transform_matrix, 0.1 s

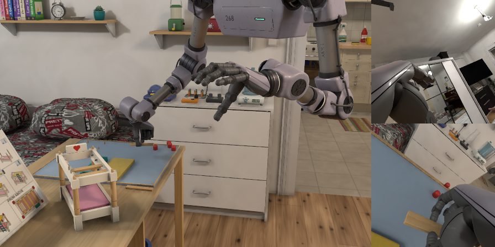R 116 -536 76, 0 7 -100, -87 -49 -3, 7, tips 15 30 108, 22 60 109, 5 44 64, -12 42 57, -28 39 52. L 476 232 478, 80 -27 -54, -56 -1 -83, 96, tips 15 12 123, 26 -105 124, 5 -106 125, -16 -106 122, -40 -102 103. Base. Camera 1105 856 679, -64 -71 -28, -74 67 0
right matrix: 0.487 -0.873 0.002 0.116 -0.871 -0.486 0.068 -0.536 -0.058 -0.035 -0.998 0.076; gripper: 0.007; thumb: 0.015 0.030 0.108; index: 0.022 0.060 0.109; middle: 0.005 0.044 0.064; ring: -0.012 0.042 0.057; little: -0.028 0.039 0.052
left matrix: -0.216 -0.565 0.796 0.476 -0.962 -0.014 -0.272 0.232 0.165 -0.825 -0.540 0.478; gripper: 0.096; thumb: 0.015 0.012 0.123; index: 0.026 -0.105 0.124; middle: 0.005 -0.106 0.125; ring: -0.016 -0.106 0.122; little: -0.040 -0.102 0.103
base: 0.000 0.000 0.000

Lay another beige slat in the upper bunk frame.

right matrix: 0.525 -0.851 0.003 0.170 -0.847 -0.522 0.098 -0.534 -0.082 -0.054 -0.995 0.091; gripper: 0.000; thumb: 0.016 0.034 0.107; index: 0.022 0.055 0.107; little: -0.027 0.039 0.052
left matrix: -0.217 -0.565 0.796 0.476 -0.962 -0.014 -0.273 0.233 0.165 -0.825 -0.541 0.478
